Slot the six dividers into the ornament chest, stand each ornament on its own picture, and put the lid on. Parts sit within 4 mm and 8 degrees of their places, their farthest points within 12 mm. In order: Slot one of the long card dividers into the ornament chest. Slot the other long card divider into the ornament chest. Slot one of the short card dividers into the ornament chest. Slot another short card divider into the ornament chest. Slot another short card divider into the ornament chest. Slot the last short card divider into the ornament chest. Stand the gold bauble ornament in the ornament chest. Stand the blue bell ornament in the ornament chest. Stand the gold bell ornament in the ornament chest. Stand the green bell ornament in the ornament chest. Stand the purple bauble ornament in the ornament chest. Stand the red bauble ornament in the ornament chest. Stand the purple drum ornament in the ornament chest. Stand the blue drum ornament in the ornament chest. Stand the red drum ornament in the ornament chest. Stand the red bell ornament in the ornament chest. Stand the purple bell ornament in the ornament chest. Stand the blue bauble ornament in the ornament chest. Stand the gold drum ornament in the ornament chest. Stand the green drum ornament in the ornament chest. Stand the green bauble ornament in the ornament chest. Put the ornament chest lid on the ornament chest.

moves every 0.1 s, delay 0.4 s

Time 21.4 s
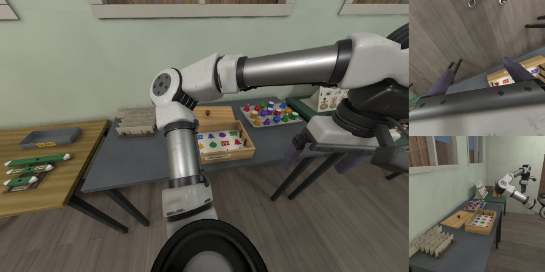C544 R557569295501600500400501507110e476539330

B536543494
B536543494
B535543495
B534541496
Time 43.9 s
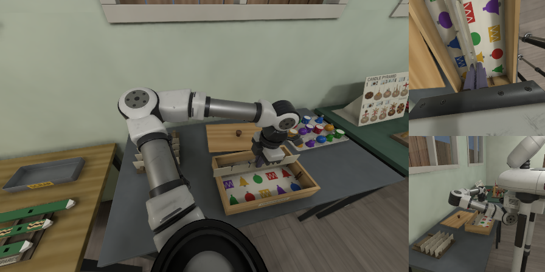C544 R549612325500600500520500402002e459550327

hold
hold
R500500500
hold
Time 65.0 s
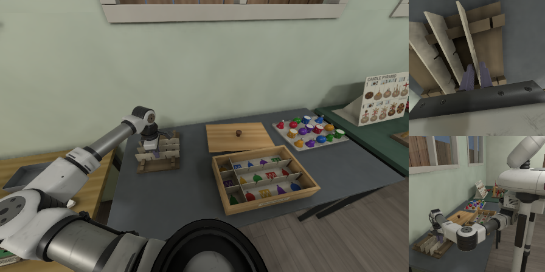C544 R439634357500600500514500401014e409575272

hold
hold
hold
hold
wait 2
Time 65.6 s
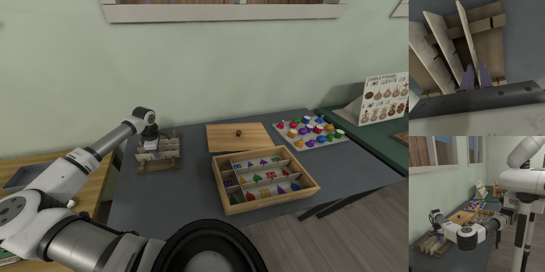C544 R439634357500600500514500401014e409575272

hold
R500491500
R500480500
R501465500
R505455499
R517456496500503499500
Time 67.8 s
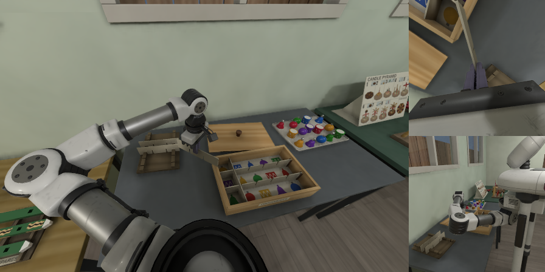C544 R490612343500600500445500417002e417564290

R543501489500519500500
R542500489499519499500
R542500489499519499500
R543500489500519500500
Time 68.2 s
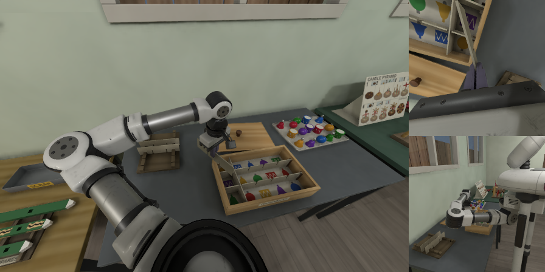C544 R510612338499600500422500438002e428563306

R543500489501518500500
R542503489500514500500
R539506490500509499500
R529508492
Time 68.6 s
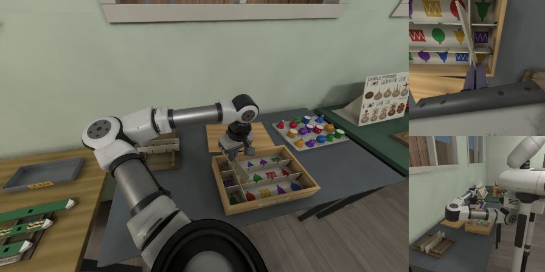C544 R528612333500600499408500462002e441562319

R516508496500501500500
R507506498
R503505500
hold
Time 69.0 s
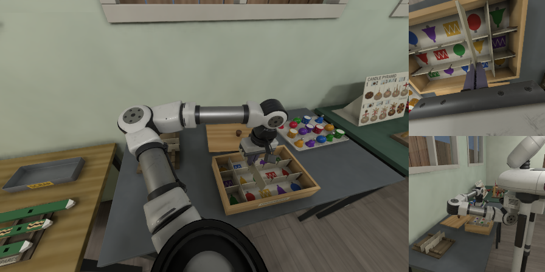C544 R543613329500600500402500479002e453561327

hold
hold
R499501500504500500500
R500503500507500500500
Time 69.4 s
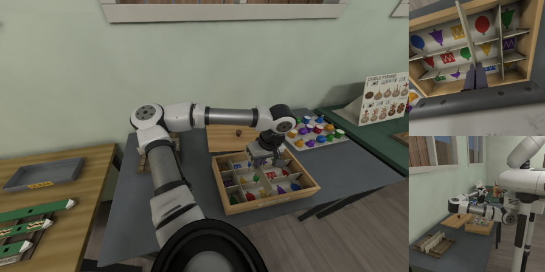C544 R548616328500600500402500479002e458562329

R500505500
R500507499
R500507499
R500505498
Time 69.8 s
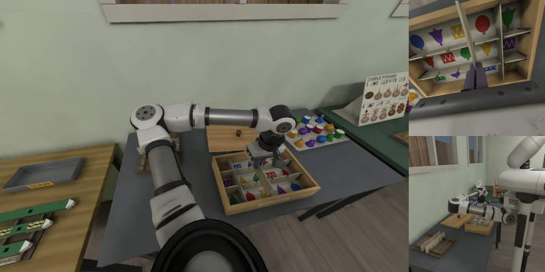C544 R547617328500600503402501479002e457561329

R500505499
R500506500498501500500
R500508501497500500500
R500510501497500499500
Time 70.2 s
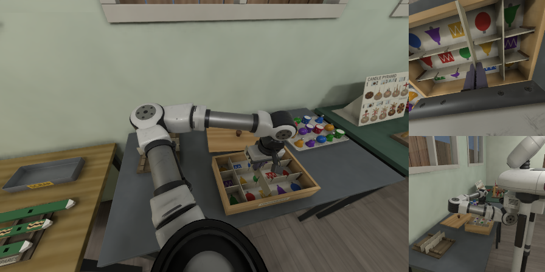C544 R547619327500600506402501479002e457562329

R500513501498500499500
R500516500
R500521500
R500525499
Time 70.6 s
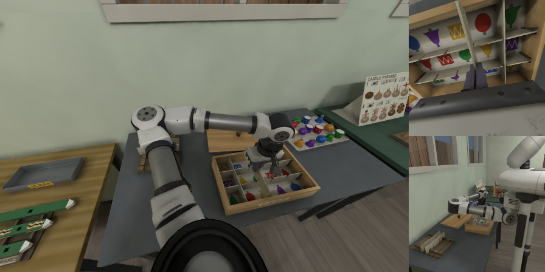C544 R548621327500600504402501480002e457563329

R500524499
R500518500
R500511500
R500507500
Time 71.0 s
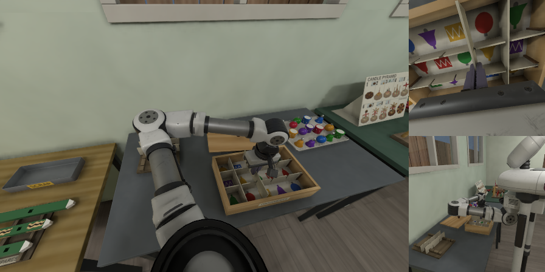C544 R548628328501600502402501480002e457567330

R500504500
hold
hold
R500500500500500500500
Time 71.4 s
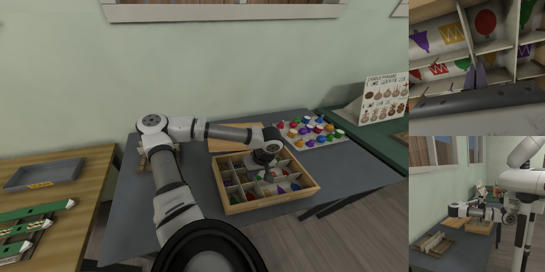C544 R548635328501600502402501480002e457571330

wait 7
R500500500500500500514
hold
hold
hold
hold
hold
R500499500
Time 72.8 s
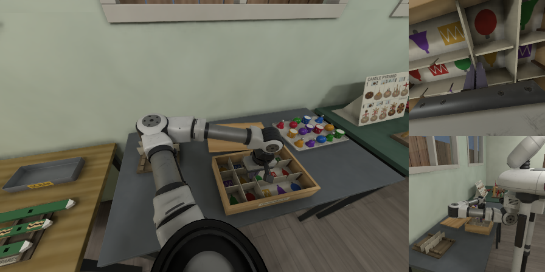C544 R548635327501600501402501480002e457571330

R500494500
R500488500
R500480500
R498472501
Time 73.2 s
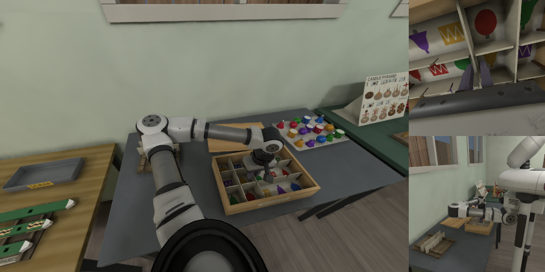C544 R548635327501600501402501480016e457571330

R491465503
R482464506500498500503
R470475511500492500500
R461489515500486500504
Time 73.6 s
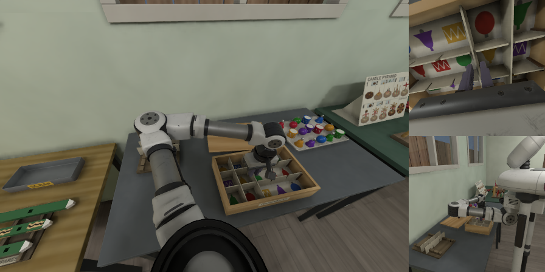C544 R547629327501600501402501480016e457568330

R457497516499482500500
R457499516499481500506
R457500516500480501500
R457501516500480501500
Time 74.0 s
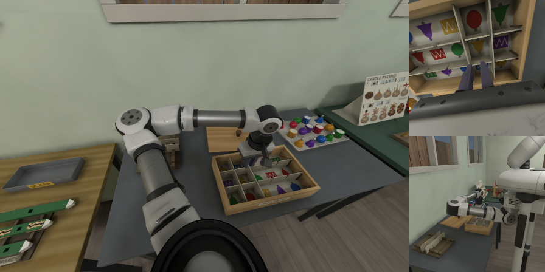C544 R538617331501600502404501473016e449562325

R457501516500480500500
R457500516500480500503
R457500515500480500500
R457500515500480501500
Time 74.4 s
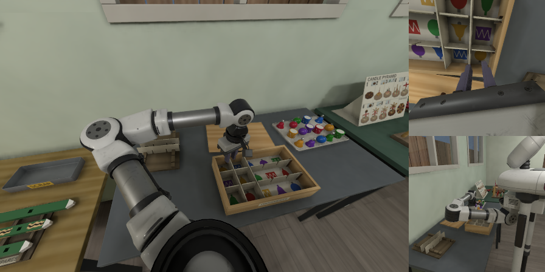C544 R520617338500600501415501447022e435562313

R457500516500480501500
R457500516500480500504e485505477
R457501515500481500500
R457501515500480500500
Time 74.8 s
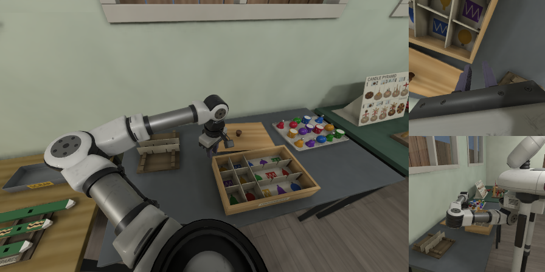C544 R502617344501600501434501425025e424563301

R457500516500480501500
R457500516500480501503
R457500516500481500500
R457500516500480500500
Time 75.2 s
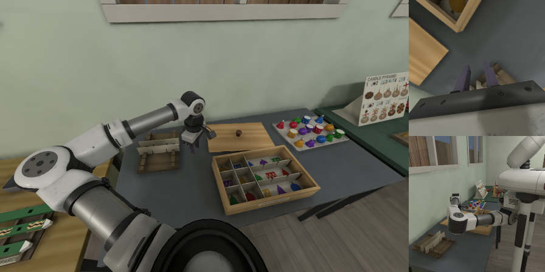C544 R484617351500600501459501409029e418565291

R458500515500480500500
R458501515500481501504
R457502516500485501500
R459503515500490500500
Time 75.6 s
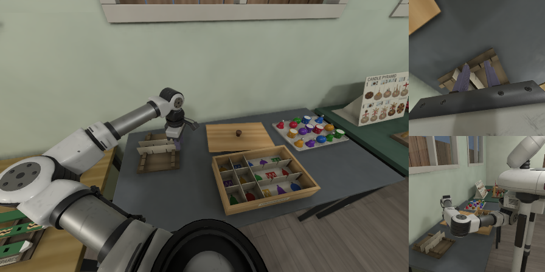C544 R466617358501600500486500401032e414565285

R470505511
R482506506
R491505503
R496504502
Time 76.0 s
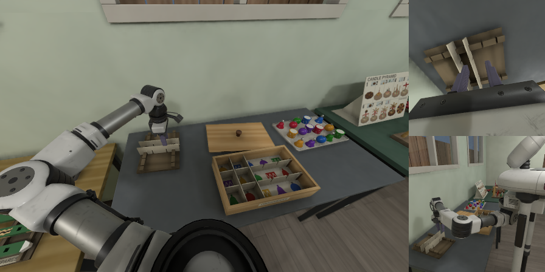C544 R448617365500600500511500401036e413565282

hold
hold
hold
hold
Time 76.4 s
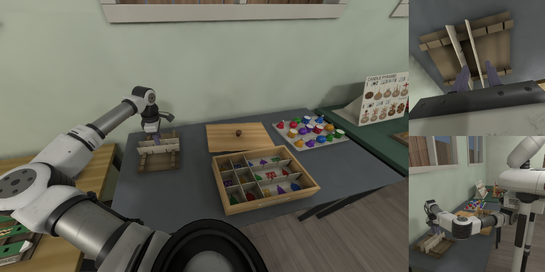C544 R441619367501600500513500401036e413566282

R499501499500500500489
R496508499
R492516499500500500480
R492524500
R494527500
R497524499
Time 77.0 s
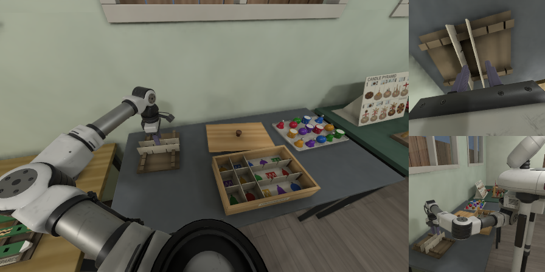C544 R441620367500600500513500401036e413566282

R499518500500500501497
R500511500
R501506500
hold
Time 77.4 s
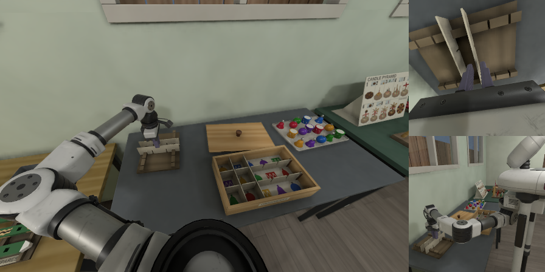C544 R438629367501600500513500401016e412571281

hold
R500500500500500500487
hold
hold
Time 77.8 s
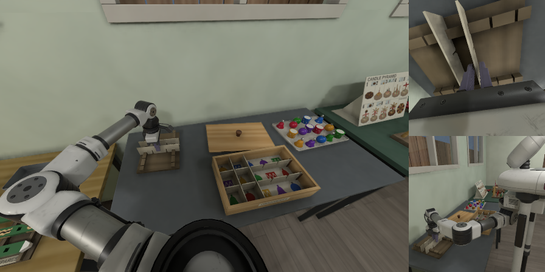C544 R437634367500600500513500401013e412573281

hold
hold
hold
R500491500
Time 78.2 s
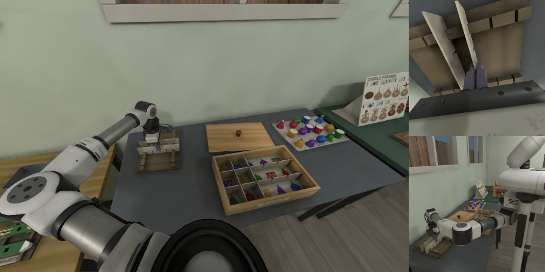C544 R437634367500600500514500401002e412573281

R500480500
R501464500
R504454499
R517456496500502499500
R532466492500506499500
R544481488500512500500
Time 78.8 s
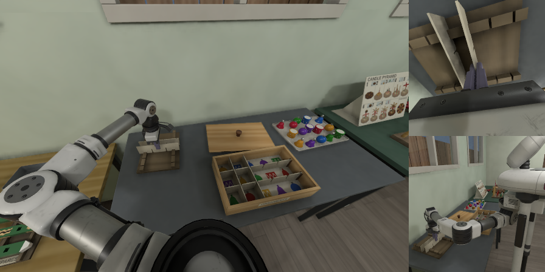C544 R438631367500600500513500401002e412571281

R549493486500516500500
R550499486500518500500
R551500486499519499500
R551500486499520499500e507503517
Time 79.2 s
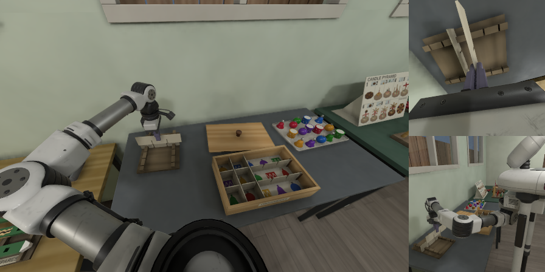C544 R444614365500600500509500400002e413563281

R551500486500519500500e508504519
R551501486500519500500e510501521
R551500487500519499500
R551500487500519499500
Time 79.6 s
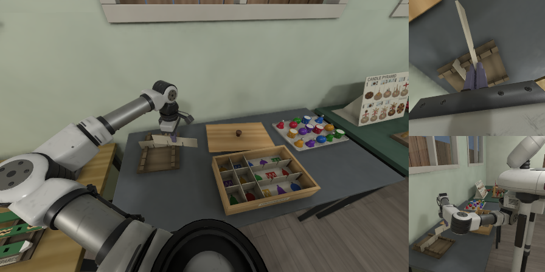C544 R465612359500600500484500401002e415561285

R551500486500519500500
R551500486499519500500
R551500486499519500500
R551500486500519499500
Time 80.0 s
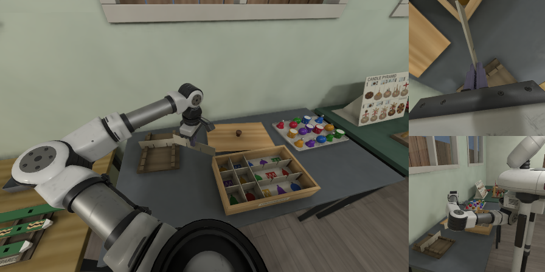C544 R487612353500600500457500410002e419561293

R551500486500519499500
R550500486500519500500
R550500486500519500500
R551500486500520499500
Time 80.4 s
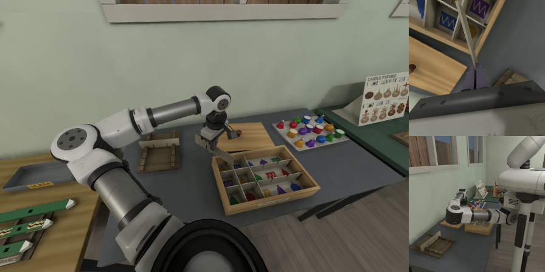C544 R508612347499600500434499425002e428560306

R551500486500519499500
R551500486500519500500
R551500486500518500500
R548502487500514500500
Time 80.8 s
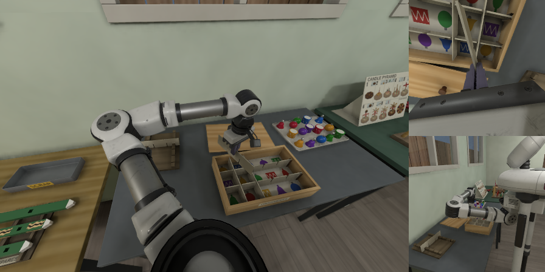C544 R529612341499600500416500446002e442559319

R543505488500509499500
R530508491500504499500
R517509495
R507507498
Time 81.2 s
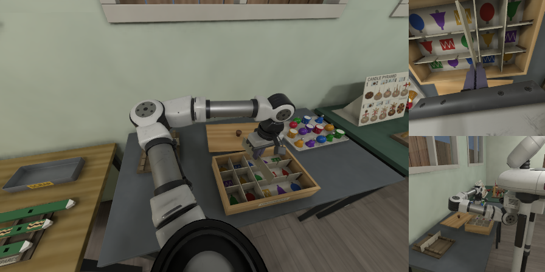C544 R551612335500600500404500471002e461559330

R502505499500500500500
hold
hold
hold
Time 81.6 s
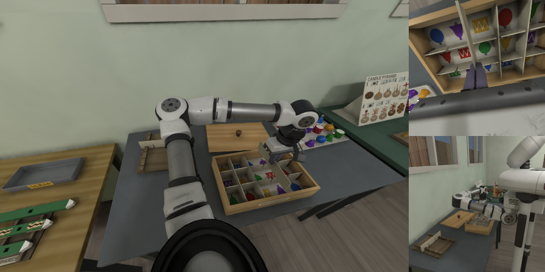C544 R564615331500600500402500479002e474560335

R501501501504500500500
R501503501506500500500
R501505500505500500500
R500506500
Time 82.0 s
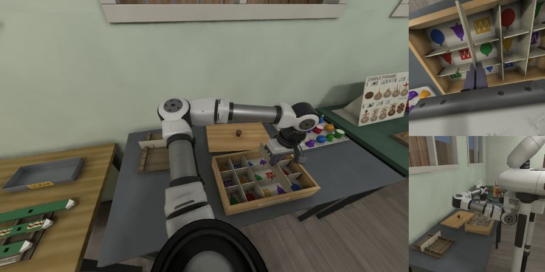C544 R565616331500600500402500480002e474560335

R500506499
R500506498
R500506499499500500500
R500507500498500500500
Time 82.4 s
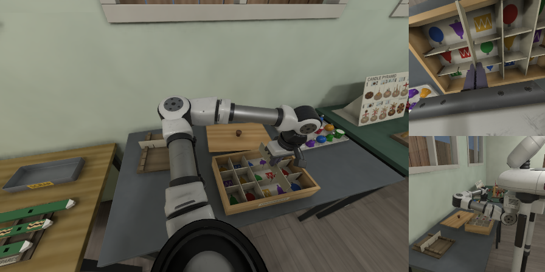C544 R565617331500600506402501479002e475559335

R500508501497500500500
R500509501497500499500
R500512501
R499516501499500500500
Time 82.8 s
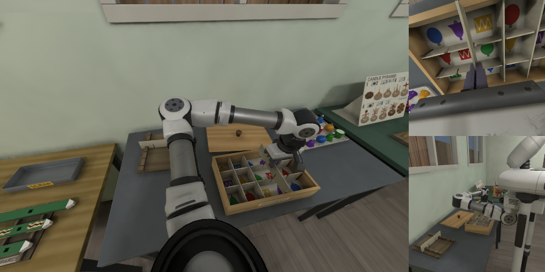C544 R565620330500600506402501479002e475560335

R500522500
R500526499
R500524499
R500518500
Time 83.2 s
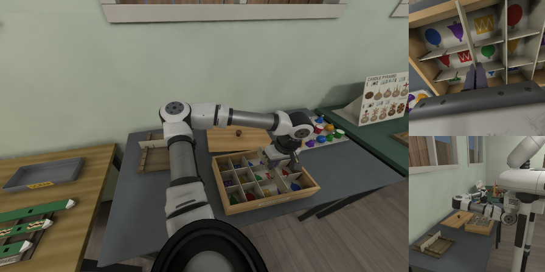C544 R565624331501600502402501479002e474563336

R500511500
R500507500
hold
hold
